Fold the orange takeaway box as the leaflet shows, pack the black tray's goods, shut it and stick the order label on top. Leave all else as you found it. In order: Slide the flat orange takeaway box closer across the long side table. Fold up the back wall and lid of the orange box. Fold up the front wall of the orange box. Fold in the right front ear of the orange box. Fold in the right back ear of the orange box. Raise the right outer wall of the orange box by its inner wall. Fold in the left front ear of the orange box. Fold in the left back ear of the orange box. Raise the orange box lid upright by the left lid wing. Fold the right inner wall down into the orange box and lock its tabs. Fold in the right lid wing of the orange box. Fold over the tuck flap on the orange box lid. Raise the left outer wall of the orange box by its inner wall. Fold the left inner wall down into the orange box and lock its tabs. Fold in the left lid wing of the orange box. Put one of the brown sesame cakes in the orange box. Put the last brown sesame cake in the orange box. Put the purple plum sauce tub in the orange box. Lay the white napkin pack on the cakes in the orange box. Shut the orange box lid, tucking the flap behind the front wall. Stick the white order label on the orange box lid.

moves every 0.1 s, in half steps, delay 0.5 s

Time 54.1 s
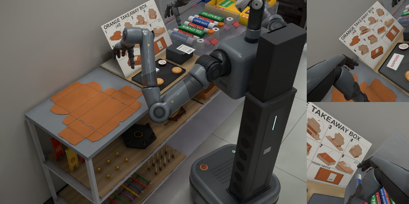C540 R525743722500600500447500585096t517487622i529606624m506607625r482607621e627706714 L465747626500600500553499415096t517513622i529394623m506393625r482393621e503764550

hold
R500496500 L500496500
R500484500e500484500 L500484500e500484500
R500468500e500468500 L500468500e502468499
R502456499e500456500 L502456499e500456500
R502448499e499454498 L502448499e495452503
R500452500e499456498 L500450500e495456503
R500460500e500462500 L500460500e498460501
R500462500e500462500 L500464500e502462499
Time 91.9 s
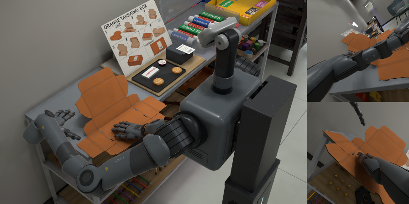C540 R470806546481597514423476559029t558603574i533643595m506654600r478644597e580770563 L400779534506596527476528407096t624496534i533357597m506347601r478356597e449736437

R503526500m500481518 L495504504
Rm500481518
Ri499497504r500498502
Ri500498503m500480518
Rm500481517r500499501
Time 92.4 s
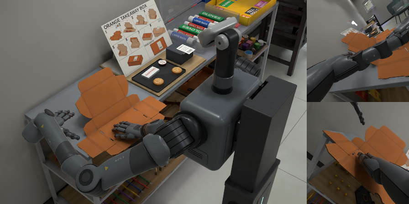C540 R470806546481597515423476560028t558603574i533641595m506654600r478644597e579770563 L399779534506596526476526407096t624496534i533357597m506347601r478356597e449735437

Ri500497503r500498502 L498502499497502500500t498505513i499511511m500517514r502517515
R498518506i500498503m500480517 L511488476493510502500t483514544i494551528m500554523r505545524
R492506511i500499502m500480518 L526472447488518503500t458518566i494553526m500555520r505546521
R492492511 L537468438484522505500t429512568i496541514
R494480511i500501499m500483515r500501499 L545470451484522505500t408493548i498520502r501515502
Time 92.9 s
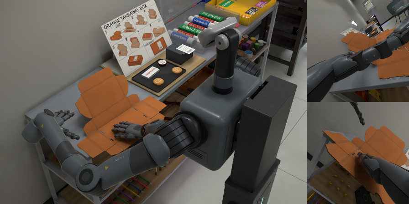C540 R470806546481597515423476560028t558603574i533642596m506654600r478644597e579770563 L399779534506596526476526407096t624496534i533357597m506347601r478356597e449735438

R509472502492496491500i500501498m500484512 L556478490488518503500i499511500m500509500r501512500
R527466491495492494500m500488508 L567486528490516503500t462489506i499506500m500512500r501512500e496488499
R559474475497486498500i500501499m500494503r500501499e547494518 L575490550490516503500t489489500i500504500m500512500r501511500
R583486460499482502500m500508494e574490519 L579490555491514506500t497487500m500506500r500505500
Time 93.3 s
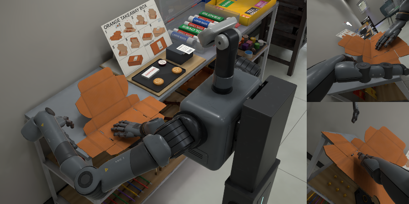C540 R468804547482597514423477559025t558603574i533641598m506649606r478643599e579770563 L403775526505598519467520408094t599512588i528404624m506398624r483399620e449733433

R580496458500484503500m500515489e571492509 L580492556492514504500t499488500m500505500r500504500
R563500457500490503500m500514489e551494499 L576492555492514504500t500497500i500503500m500502500
R547502458m500510491 L572498557492512504500t501485499i499509499m500507499
R539504462m500508492 L571504559495512504500t500497500i500499500m500502500
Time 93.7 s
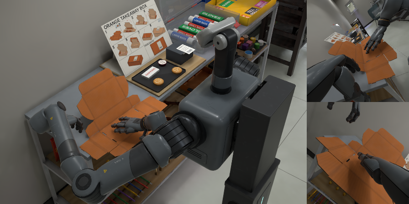C540 R472798546484598511420481556017t558603574i533642597m506632619r478644598e579770564 L416771526504599509454510412069t518501624i527419624m506413625r484415621e449729427

R538504463 L566514562499510502500t500489499i500503500m500504499
R541502463 L559526565500508500500t499503500i500495500m500498500
R541502463e520500487 L554534564500506500500i500497500
R537504465e517500491 L550538560500506500500
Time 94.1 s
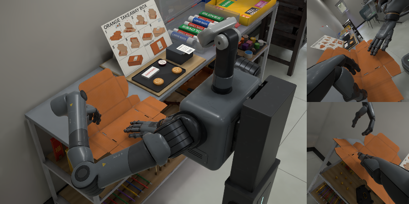C540 R488797537481598510415479548025t558603574i533643597m506646608r478644597e594768567 L433769538501600502445502417054t517490624i526421624m506419625r484420621e447729435

R523502477e510500493 L534546544
Re504500495 L519556525502502501500
L507560510
L502562501
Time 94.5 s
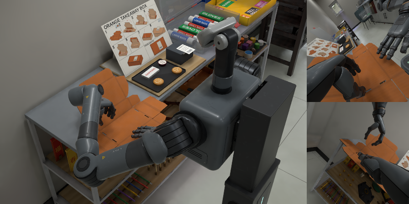C540 R496797528481598510415479548028t558603574i533643597m506653602r478644597e600768563 L446773551500600500439500421044t517483623i526423624m506421624r484420621e447733446

L498552499
L500540500
L500522500
hold
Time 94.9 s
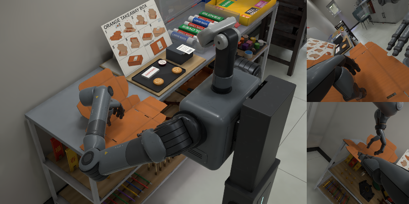C540 R500797524481598510415479548028t558603574i533643597m506653601r478644597e602768561 L453784560500600500437500422049t516486623i527420624m506420624r484420621e449737455

hold
R499502502 Li500499501
Lt501500501
hold
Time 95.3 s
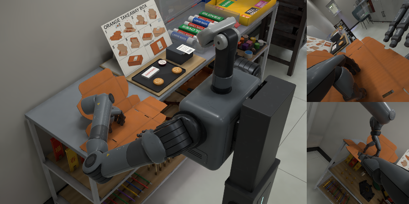C540 R500797524481598510415479548028t558603574i533643597m506653601r478644597e602768561 L453793560500600500437500422050t516486623i527421624m506420624r484420621e452741456

hold
R499502502 Li500498500
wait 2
R499500502 Li500498500
Li500497500
L498512499t501501499
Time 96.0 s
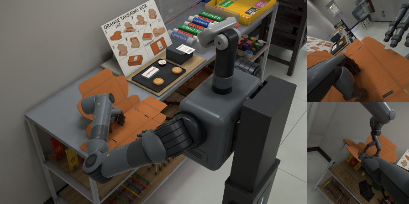C540 R500798524481598510415479548028t558603574i533643597m506653601r478644597e602768562 L453793560499600501437500422049t517486624i526421625m506420624r484420621e452741456

L500516497
L500518497
L500520497i500497501
hold
Lt501500501
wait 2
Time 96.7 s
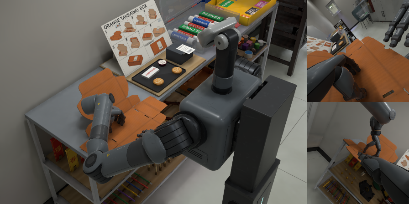C540 R500798524481598510415479548028t558603574i533643597m506653601r478644597e602768562 L453793560499600501437500422050t517487623i527421624m506420624r484420621e452741456

L491522506i500496500
L482522514
L475522516
L474522518t497499500
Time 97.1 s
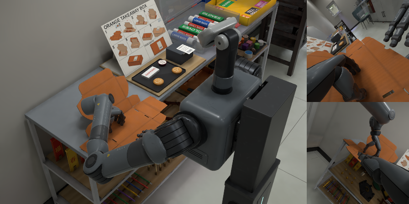C540 R500798524481598510415479548028t558603574i533643597m506653601r478644597e602768562 L453793560500600502437501422050t517487623i526421625m506420624r484420621e452741456

L480522510t496500500
Lt495500500
Lt494500500
L493522500t493500500i500499501
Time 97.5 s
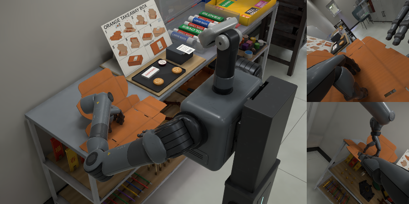C540 R501798524481598510415479548028t558603574i533643597m506653601r478644597e602768562 L451793562500600501437500422051t520487624i527419625m506420624r484420621e452741458

R498504503
R506520502502498504500 Lt494500500
R517538501506496509500 Lt495500500i500499500
R517546501506496509500 L493522500
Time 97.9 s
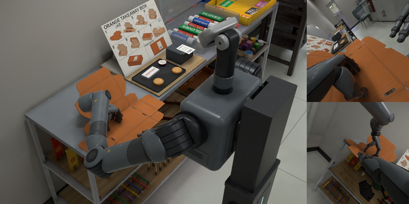C540 R501798524481598510415479548028t558603574i533643597m506653601r478644597e602768562 L449793564500600500437500422051t521486624i527419625m506420624r484420621e452740461

R512548501505498506500 Li500500501
R502548504 Lt498500500i500501500
R492544504500502500500e491504498
R474528511497510498500e476512489
